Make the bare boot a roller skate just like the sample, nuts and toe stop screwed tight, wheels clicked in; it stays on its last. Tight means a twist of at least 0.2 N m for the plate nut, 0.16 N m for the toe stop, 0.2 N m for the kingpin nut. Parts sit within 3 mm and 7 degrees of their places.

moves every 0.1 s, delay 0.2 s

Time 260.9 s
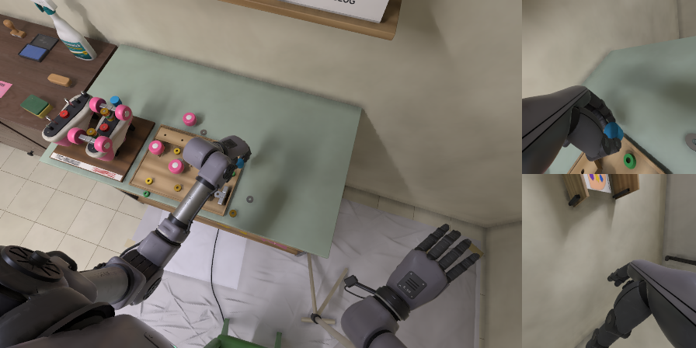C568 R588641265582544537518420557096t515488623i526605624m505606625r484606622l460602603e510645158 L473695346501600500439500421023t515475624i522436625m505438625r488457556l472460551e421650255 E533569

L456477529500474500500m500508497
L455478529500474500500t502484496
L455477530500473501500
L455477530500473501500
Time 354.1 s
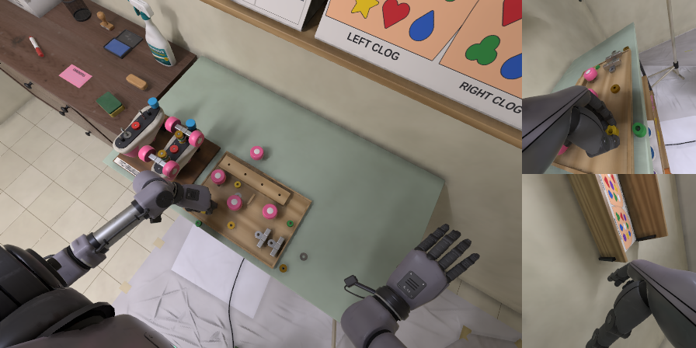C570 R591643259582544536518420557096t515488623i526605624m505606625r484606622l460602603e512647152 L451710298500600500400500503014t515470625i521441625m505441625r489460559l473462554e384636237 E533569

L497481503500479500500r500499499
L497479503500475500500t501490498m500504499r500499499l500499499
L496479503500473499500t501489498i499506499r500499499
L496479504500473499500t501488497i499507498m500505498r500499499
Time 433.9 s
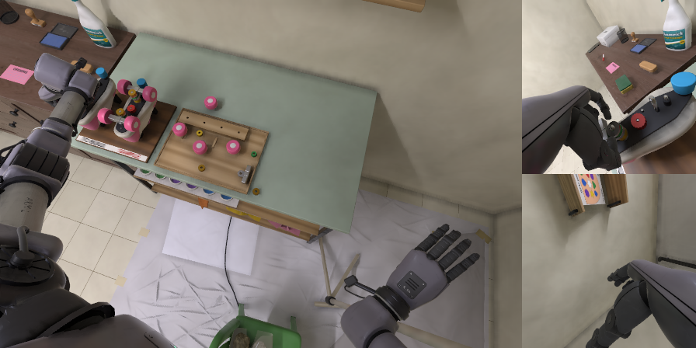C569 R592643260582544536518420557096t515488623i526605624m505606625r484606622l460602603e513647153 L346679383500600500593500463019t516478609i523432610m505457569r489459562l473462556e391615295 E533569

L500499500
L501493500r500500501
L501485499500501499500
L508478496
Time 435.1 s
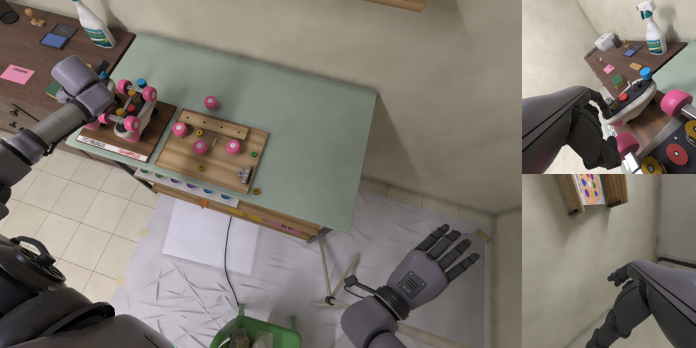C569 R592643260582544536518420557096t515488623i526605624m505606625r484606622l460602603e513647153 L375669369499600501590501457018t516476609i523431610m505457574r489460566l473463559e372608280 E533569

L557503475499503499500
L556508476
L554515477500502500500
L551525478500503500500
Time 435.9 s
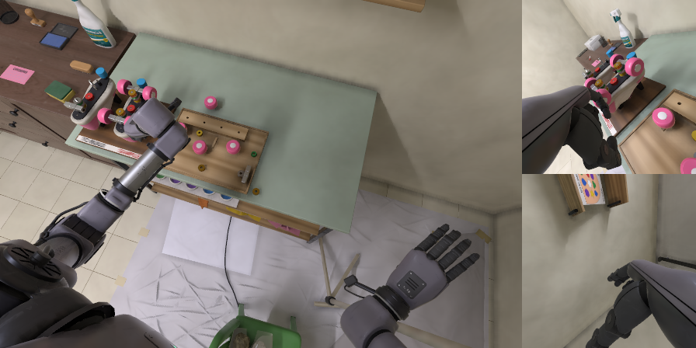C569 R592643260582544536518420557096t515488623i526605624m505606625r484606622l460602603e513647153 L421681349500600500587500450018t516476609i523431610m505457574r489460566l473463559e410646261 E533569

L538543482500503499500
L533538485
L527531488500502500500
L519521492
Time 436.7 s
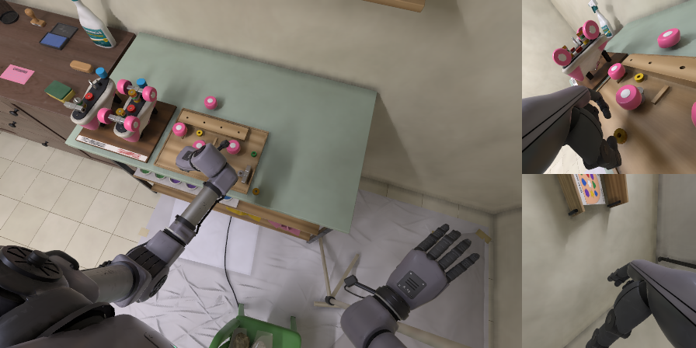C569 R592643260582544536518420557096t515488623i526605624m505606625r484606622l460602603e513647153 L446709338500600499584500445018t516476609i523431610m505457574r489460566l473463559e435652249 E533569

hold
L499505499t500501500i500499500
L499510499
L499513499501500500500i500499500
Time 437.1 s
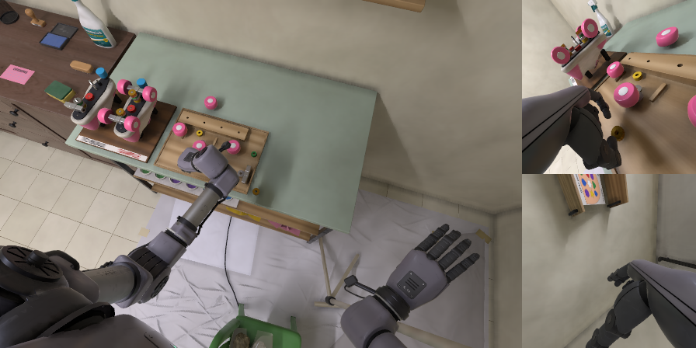C569 R592643260582544536518420557096t515488623i526605624m505606625r484606622l460602603e513647153 L446709338500600500584500445018t516477609i523431610m505457574r489460566l473463559e435652249 E533569

L499514500
L499513500
L500509500
hold
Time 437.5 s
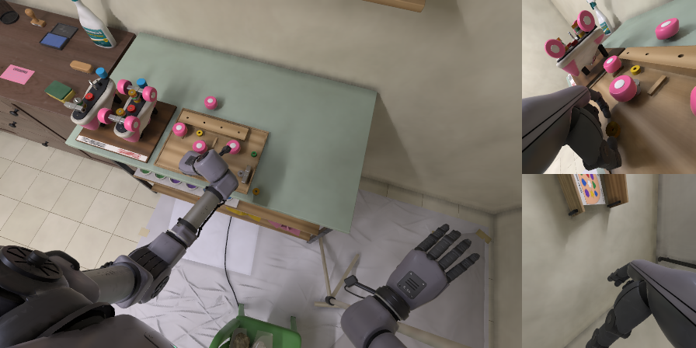C569 R592643260582544536518420557096t515488623i526605624m505606625r484606622l460602603e513647153 L445715337500600500584500445019t516477609i523430610m505457574r489460566l473463559e435652249 E533569

hold
L500502500t500498500i500501500
Lt500495500i499505500
hold
L500501499
Li499504500
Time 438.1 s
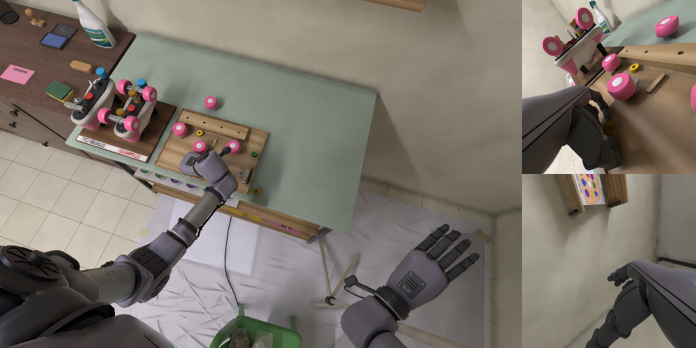C569 R592643260582544536518420557096t515488623i526605624m505606625r484606622l460602603e513647153 L445716338500600501584500445015t515475608i523433609m505457574r489460566l473463559e435652249 E533569

Li499504500
Lt500498500i500504500
Lt500501500i500501500
Lt501498499i500502499m500500498r500500498l500500499
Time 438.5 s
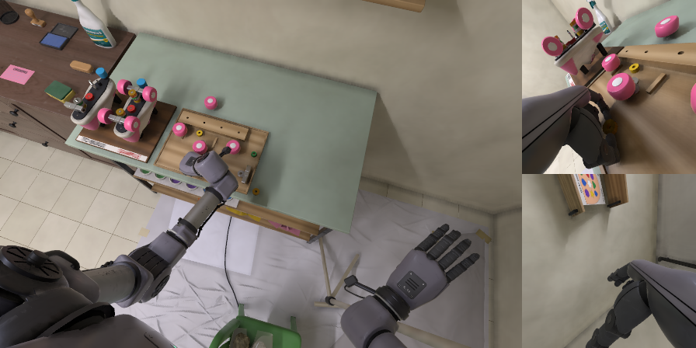C569 R592643260582544536518420557096t515488623i526605624m505606625r484606622l460602603e513647153 L445716338500600501584500445011t515473608i522437609m505457574r489460566l473463559e435652249 E533569

Lt501495498i500505497m500500497r500500497l500500497
Lm500500497
Lt500493499i499506498m500500497r500500497
Lt500494499m500500497r500500497l500500498
Lm500500497l500500498
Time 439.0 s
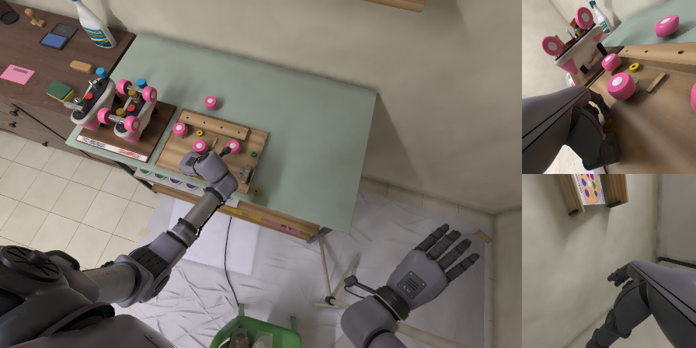C569 R592643260582544536518420557096t515488623i526605624m505606625r484606622l460602603e513647153 L445716338500600501584500445010t516472607i522438609m505456571r489460563l473463556e435652249 E533569

Lm500500497r500500497l500500498
Lm500500497l500499498
hold
Lm500500497r500499498l500499498
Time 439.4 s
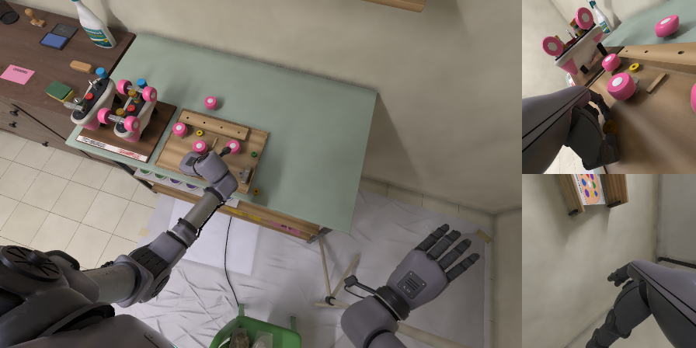C569 R592643260582544536518420557096t515488623i526605624m505606625r484606622l460602603e513647153 L445716338500600501584500445010t515472608i522438609m505456567r489460560l473462554e435652249 E533569

L500499500
L500492500
L500484503500498500500m500499498r500499499l500499499
L499474511500494500500
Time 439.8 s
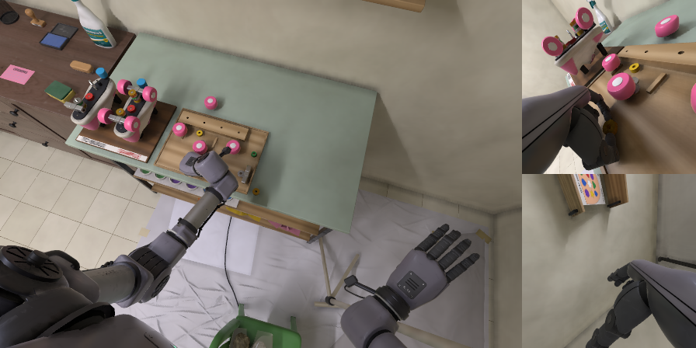C569 R592643260582544536518420557096t515488623i526605624m505606625r484606622l460602603e513647153 L445715337500600500584500445010t515472608i522438609m505456564r488459557l473461552e435652249 E533569

L497465521500490500500
L496458533499486500500r500499499l500499499
L495457542499483500500t501493498i499507497
L494458547500482500500
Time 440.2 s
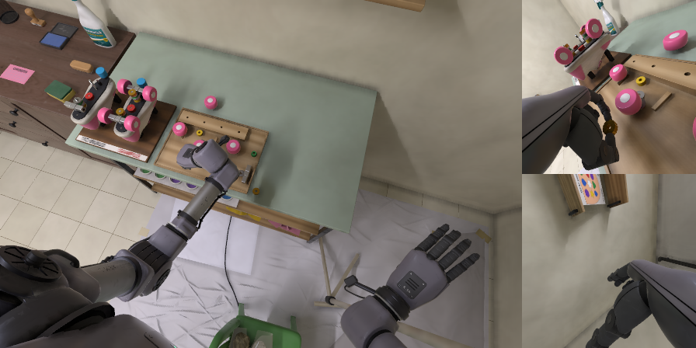C569 R589644264581544538517420557096t515488623i526605624m505606625r484606622l460602603e512648156 L440704346500600501590500456010t515472608i522438609m505455562r488458557l472460551e433652261 E533569

L493459549500482500500
L493461548499483500500
L494462546499483500500
L495467540500485500500
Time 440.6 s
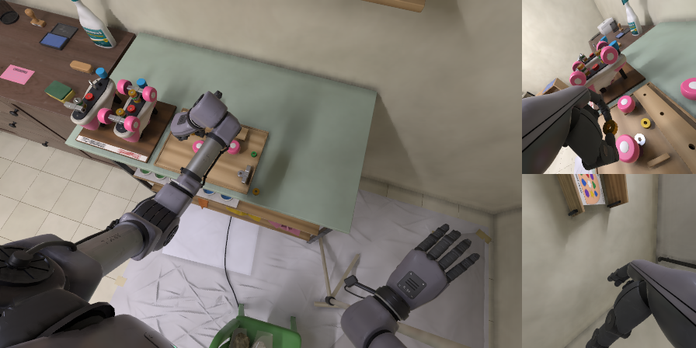C569 R592643260582544536518420557096t515488623i526605624m505606625r484606622l460602603e513647153 L442685364501600500598499481010t515472608i522438610m505455562r488457556l472460550e442640285 E533569

L495472533500488501500
L497480524500492501500
L498487516500494500500
L499494507
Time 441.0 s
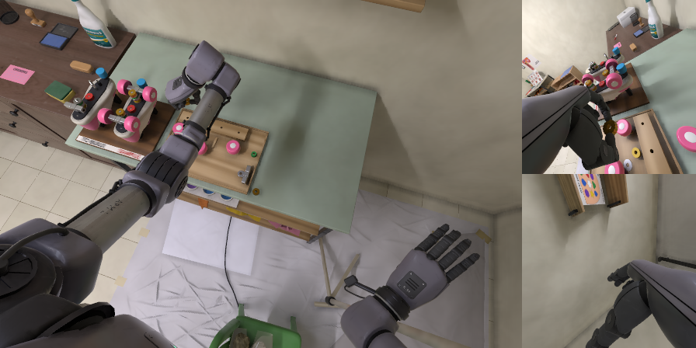C569 R592643260582544536518420557096t515488623i526605624m505606625r484606622l460602603e513647153 L440671381500600500600500501010t515472608i522438610m505455562r488457556l472460550e448626302 E533569

L500498502
hold
hold
hold
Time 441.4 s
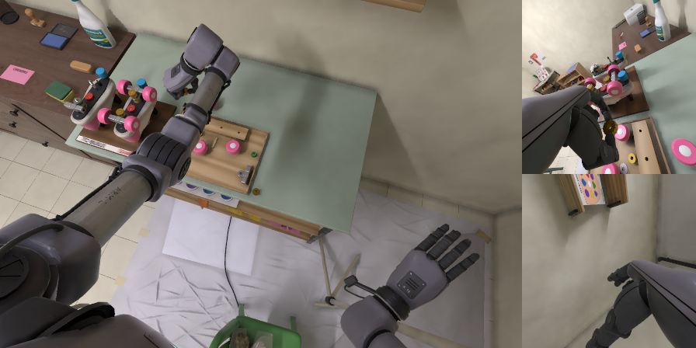C569 R592643260582544536518420557096t515488623i526605624m505606625r484606622l460602603e513647153 L440669384501600499600499505010t515472608i522438610m505455562r488457556l472460550e449623305 E533569

hold
B500503503
B498513510
B496527520
B494541530
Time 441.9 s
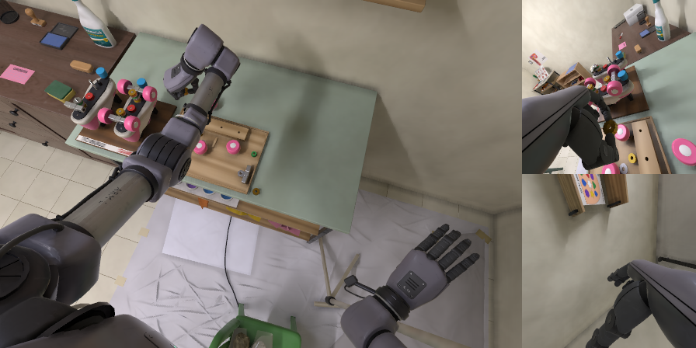C569 R591643261582544537518420557096t515488623i526605624m505606625r484606622l460602603e512647154 L438669384501600499600499506010t515472608i522438610m505455562r488457556l472460550e446623305 E533569

B492551538
B490557543
B490559545
B490556543
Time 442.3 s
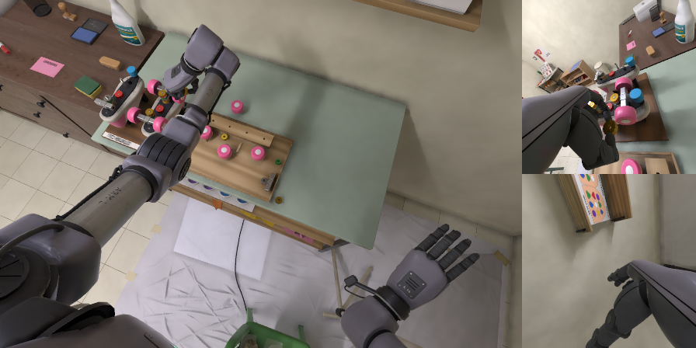C569 R581642269581544539516420558096t515488623i526605624m505606625r484606622l460602603e504647161 L424669387501600500600499509010t515472608i522438610m505455562r488457556l472460550e432623309 E533569

B491552539
B493542532
B495531524
B498518514
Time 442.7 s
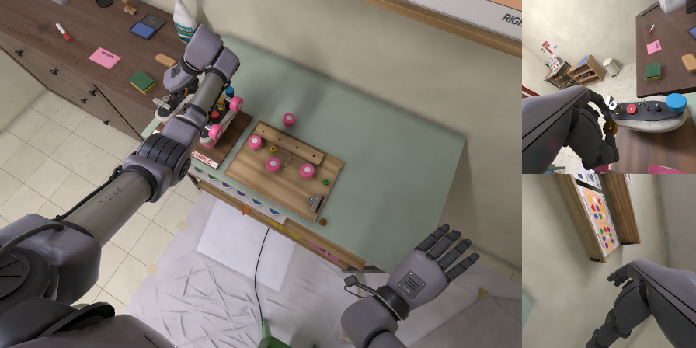C569 R585642265581544538517420557096t515488623i526605624m505606625r484606622l460602603e509646157 L429668384501600500600499508010t515472608i522438610m505455562r488457556l472460550e439622306 E533569

hold
hold
hold
hold
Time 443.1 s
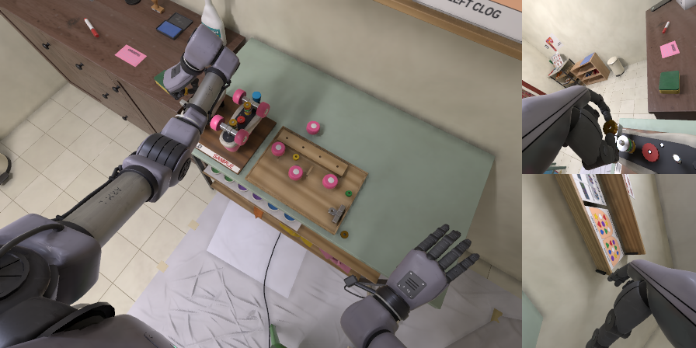C569 R593639262582544536518420557096t515488623i526605624m505606625r484606622l460602603e514643156 L441665387501600500600499505010t515472608i522438610m505455562r488457556l472460550e451619307 E533569

hold
hold
hold
L501504499
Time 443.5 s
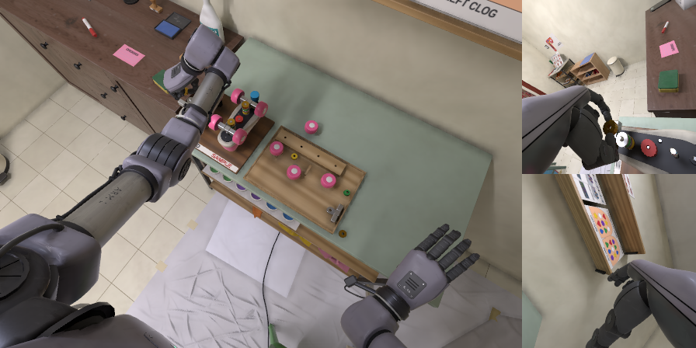C569 R593639263582544536518420557096t515488623i526605624m505606625r484606622l460602603e514643156 L441665387501600500600499505010t515472608i522438610m505455562r488457556l472460550e450619308 E533569

L503509498
L504511498500500501500
L503509499
L501504500
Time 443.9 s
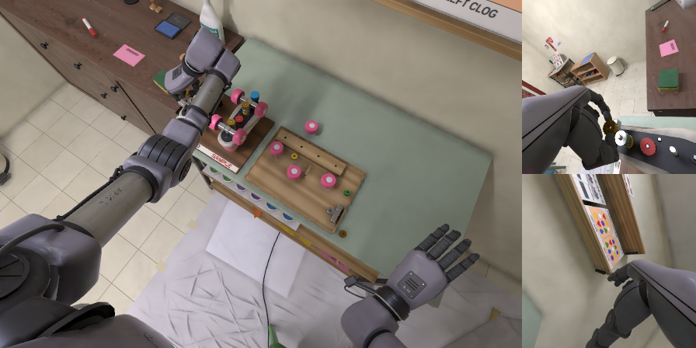C569 R593639262582544536518420557096t515488623i526605624m505606625r484606622l460602603e514643156 L441668386500600499600500505010t515472608i522438610m505455562r488457556l472460550e451619307 E533569

L500501500
hold
Lt502493498i499508496
hold
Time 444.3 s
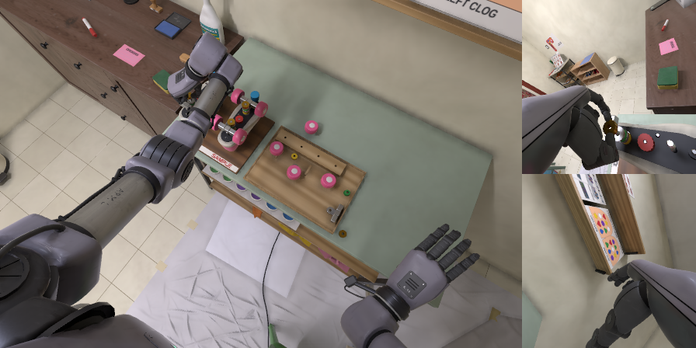C569 R593639262582544536518420557096t515488623i526605624m505606625r484606622l460602603e514643156 L442669386500600500600500505010t515472608i522438610m505455562r488457556l472460550e452619307 E533569

hold
hold
L501499500
hold
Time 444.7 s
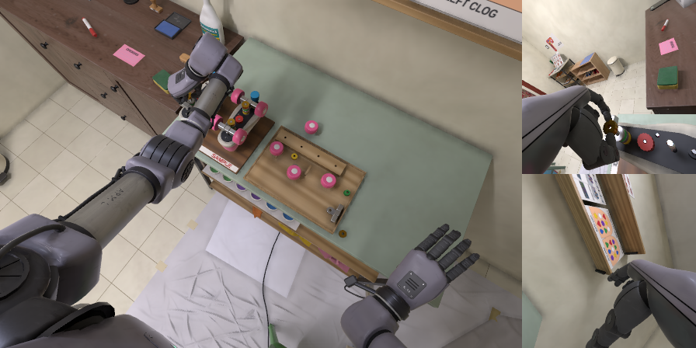C569 R593639262582544536518420557096t515488623i526605624m505606625r484606622l460602603e514643156 L442669386500600500600500505010t515472608i522438610m505455562r488457556l472460550e452619307 E533569

hold
hold
L500502500
L500504500
L500505499501500500500
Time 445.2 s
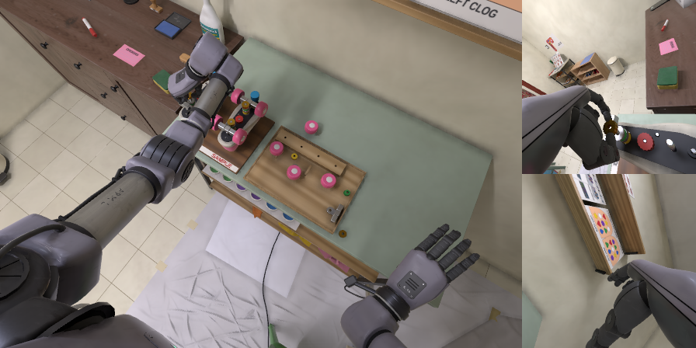C569 R593639262582544536518420557096t515488623i526605624m505606625r484606622l460602603e514643156 L442669386500600500600500505010t515472608i522438610m505455562r488457556l472460550e452619307 E533569

L500505499
L500505500
L500504501
L500504500
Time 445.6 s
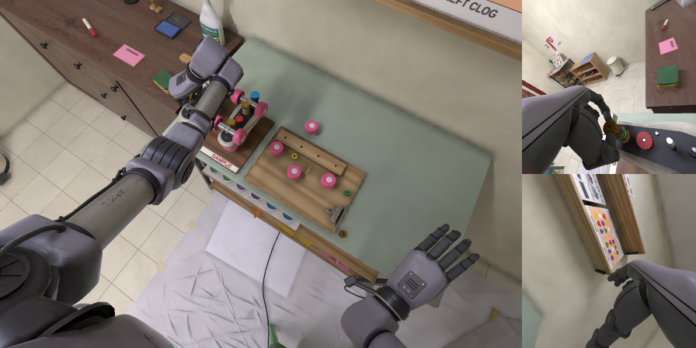C569 R593639262582544536518420557096t515488623i526605624m505606625r484606622l460602603e514643156 L442672385500600500600500505010t515472608i522438610m505455562r488457556l472460550e452620306 E533569

L500505499
L500505500
L500500500
hold
